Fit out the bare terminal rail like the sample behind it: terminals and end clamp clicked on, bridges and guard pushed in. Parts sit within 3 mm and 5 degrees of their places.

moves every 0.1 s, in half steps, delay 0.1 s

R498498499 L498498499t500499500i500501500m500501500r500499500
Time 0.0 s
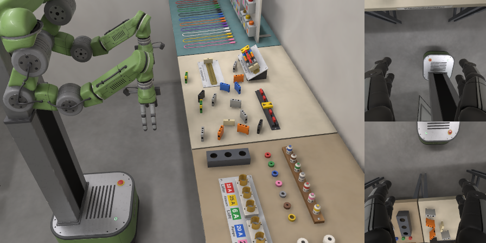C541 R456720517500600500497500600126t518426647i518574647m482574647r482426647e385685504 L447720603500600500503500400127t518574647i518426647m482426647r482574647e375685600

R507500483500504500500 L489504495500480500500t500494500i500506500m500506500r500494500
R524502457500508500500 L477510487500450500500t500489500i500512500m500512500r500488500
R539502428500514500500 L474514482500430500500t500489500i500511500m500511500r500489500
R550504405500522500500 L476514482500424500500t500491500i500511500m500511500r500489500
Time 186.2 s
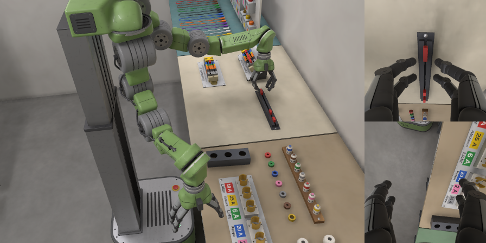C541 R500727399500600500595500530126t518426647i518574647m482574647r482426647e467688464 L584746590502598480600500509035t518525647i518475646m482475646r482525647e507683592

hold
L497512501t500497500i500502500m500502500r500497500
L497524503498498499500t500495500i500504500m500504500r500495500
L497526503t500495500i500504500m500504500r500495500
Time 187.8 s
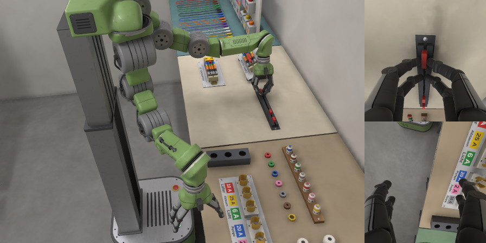C541 R500727399500600500595500530126t518426647i518574647m482574647r482426647e467688464 L584752590502598480600500510010t518510646i518484647m482491647r482505647e507684593

L497494501m500505500
L497484501t500492497i500512496m500512495r500487494
L497462501t500474485i500537478m500535475r500463473
L494438505t500462470i500552455m500549451r500449447
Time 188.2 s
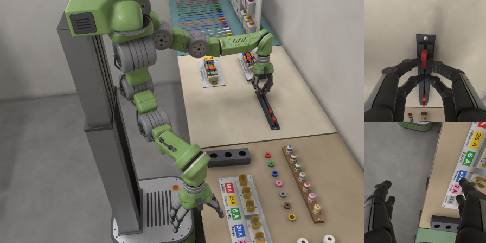C541 R500727399500600500595500530126t518426647i518574647m482574647r482426647e467688464 L584748590502598480600500510005t518507646i518487646m482494646r482504646e506683593

L475428521t500459464i500554446m500552442r500447438
L451434544
L427460566t501461466m500551444
L410486581t501462467
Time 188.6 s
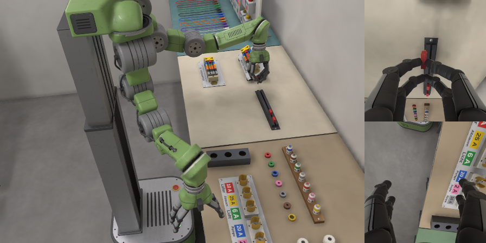C541 R500727398500600500595500530126t518426647i518574647m482574647r482426647e467688464 L575735599503598480600499510003t518505644i518487645m482495645r482503646e498684595

L403498590
L401500589
L402502587
L402502587
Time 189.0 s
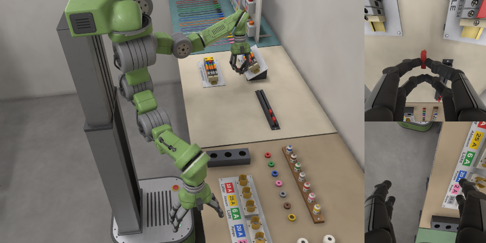C541 R500727399500600500595500530126t518426647i518574647m482574647r482426647e467688464 L555735618503598479600499510003t519505644i518487645m482495645r482503646e483688600

L401502589501502503500
L402502587
L405502586501500503500
L413506578
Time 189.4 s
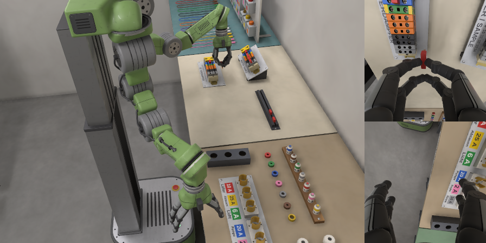C541 R500727399500600500595500530126t518426647i518574647m482574647r482426647e467688464 L534735636503598480600499510003t519505644i518487645m482495645r482503646e472687603

L439518556
L463528532
L483522516
hold
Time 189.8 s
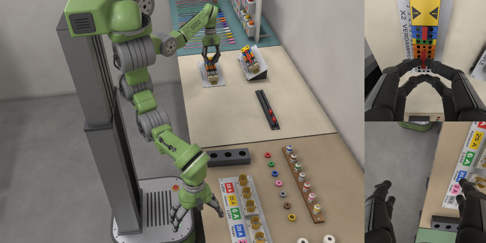C541 R500727399500600500595500530126t518426647i518574647m482574647r482426647e467688464 L526739645502598480600499510003t519505644i518487645m482495645r482503646e469688605

L497500501
hold
L498500499501500503500
L502504501499502510500
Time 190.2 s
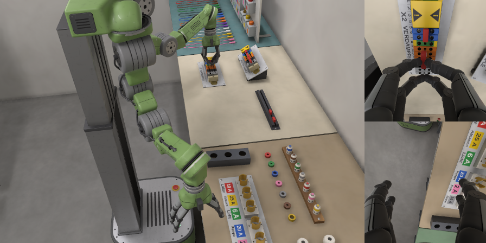C541 R500727399500600500595500530126t518426647i518574647m482574647r482426647e467688464 L525740645500598480600502509003t519505644i518487645m482495645r482503646e469688605

L506506500499504518500
L506508500499502516500
L502510501500500508500
L496510499
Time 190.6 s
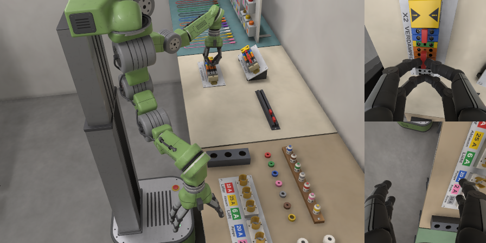C541 R500727399500600500595500530126t518426647i518574647m482574647r482426647e467688464 L527742645491597479599511508003t519505644i518487645m482495645r482503646e474685607

L496510499
L496512499t499462468i501555445
L496514501
L496516501
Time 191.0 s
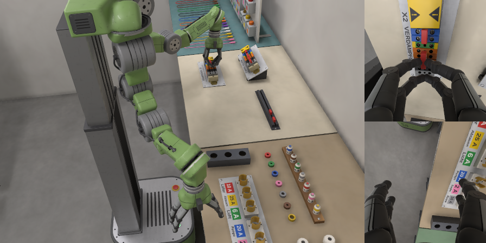C541 R499727399500600500595500530126t518426647i518574647m482574647r482426647e467688464 L526743645491598480599511508003t517505644i518487645m482495645r482503646e474686607

L496518499
L496522499t501463469
L496522499
L496520499
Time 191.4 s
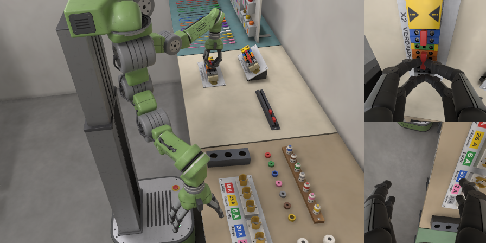C541 R500727398500600500595500530126t518426647i518574647m482574647r482426647e467688464 L526745645491598480599511508003t518504644i518486645m482495645r482503646e474688607

hold
hold
hold
L496508501498500499500t500479487i500536479m500533477r500465475
L497500501500500500500t500501500i500501500m500501500r500499500
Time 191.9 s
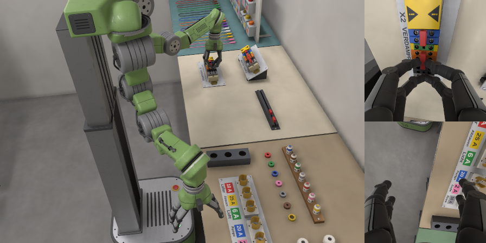C541 R500727398500600500595500530126t518426647i518574647m482574647r482426647e467688464 L526745645491598481599510508004t518505644i518486645m482494645r482504646e474688607

L497498501i500500501m500499500r500501500
L500494500t500501500i500499500r500501500
L505474491t500501499i500499499m500500499r500501499
L512456474t500502499i500499499m500499499r500501499
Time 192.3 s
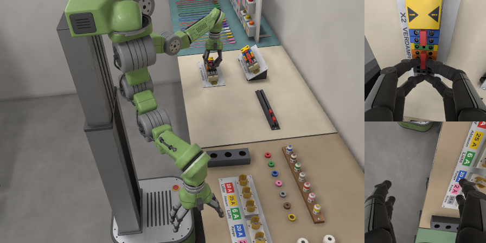C541 R500727399500600500595500530126t518426647i518574647m482574647r482426647e467688464 L528741644491598481599511508008t518507644i518484645m482492645r482507646e474687607

L531462440501500498500t500510501i500492500m500490500r500512499
L551480409499500497500t501516502i500487501m500484501r500518500
L562492395499500497500t501513502m500485501
L562500394t500508502i500495501m500491501r500510501
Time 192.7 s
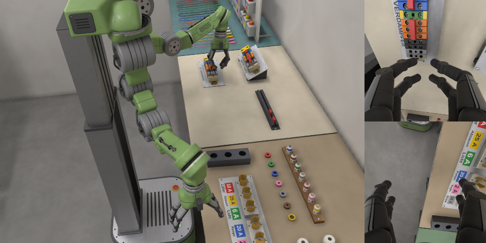C541 R500727399500600500595500530126t518426647i518574647m482574647r482426647e467688464 L539738624492598481599509508035t518523646i518472646m482477646r482523646e476686601

L562500394499498497500t500503501i500500501
L562498394497498495500i500503500
L560498393498500493500t500501500
L561500391m500499500
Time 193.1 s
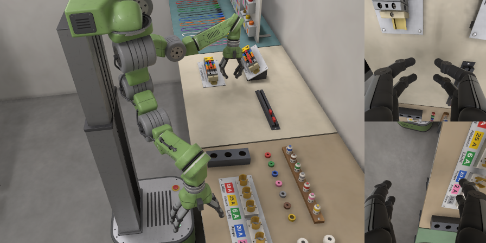C541 R500727399500600500595500530126t518426647i518574647m482574647r482426647e467688464 L551738603494598481599507509035t518525646i518474646m482475646r482525647e481689594

L563500392499500496500
L563498392497498495500
L562498394498498493500
L564498394
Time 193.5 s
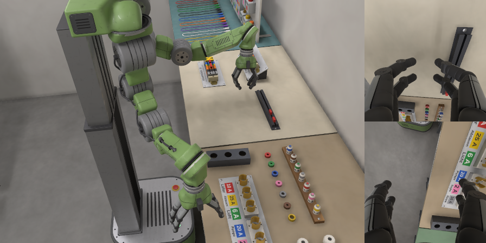C541 R500727399500600500595500530126t518426647i518574647m482574647r482426647e467688464 L564738579497598481599505509035t518525646i518475646m482475646r482525647e490690587

L564498394500500494500
L562496394
L562498394497500495500
L562498395497498495500
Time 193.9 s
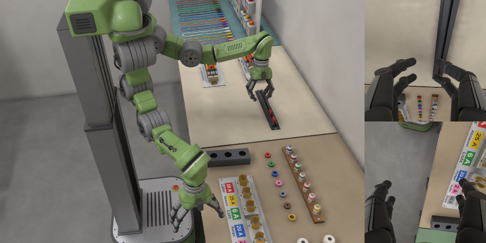C541 R500727399500600500595500530126t518426647i518574647m482574647r482426647e467688464 L578738555499598481600503509035t518525646i518475646m482475646r482525647e503685577

L560506399498498493500
L555516410
L534532444
L513540479
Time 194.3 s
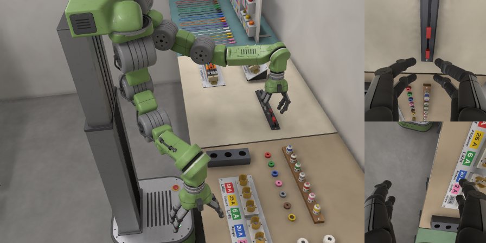C541 R500727398500600500595500530126t518426647i518574647m482574647r482426647e467688464 L589742537501598481600501509035t518525646i518475646m482475646r482525647e514677568

L501530498
hold
hold
hold
